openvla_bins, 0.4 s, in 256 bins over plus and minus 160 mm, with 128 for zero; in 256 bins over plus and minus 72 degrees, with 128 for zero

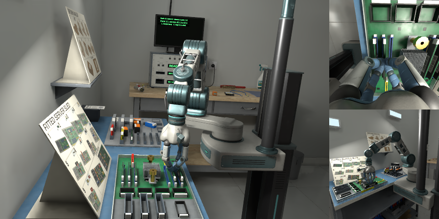R 30 204 1068, -7 98 20, -79 -18 59, 0, tips 0 -9 159, 10 0 158, 0 10 158, -11 0 158. Base. Camera 486, 7 -97 -22

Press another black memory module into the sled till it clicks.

130 113 124 128 128 128 0 128 130 126 125 128 126 128 124 125 131 128 126 128 128 128
